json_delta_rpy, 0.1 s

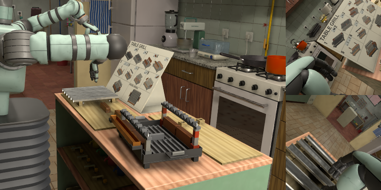R 430 110 984, 0 -1 -100, 4 100 -1, 27, tips 13 20 104, 18 59 105, 3 59 105. L 509 371 1117, 0 -1 -100, -90 44 0, 40, tips 13 -13 104, 18 -65 105, 3 -66 105. Base. Camera -73 -1350 1340, 44 86 -27, 89 -45 4

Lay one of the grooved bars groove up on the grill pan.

{"right": {"position": {"x": -3.2, "y": 23.5, "z": -2.0}}}
